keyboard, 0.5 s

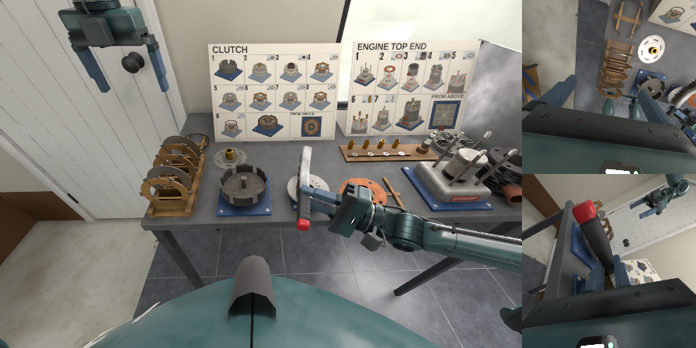R 98 358 284, -92 -7 39, 14 -98 15, 17. L -258 168 417, 0 100 0, 100 0 3, 110. Base. Camera 434, 0 71 70, 100 0 0

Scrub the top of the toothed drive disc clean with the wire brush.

R> a14 s40 x17
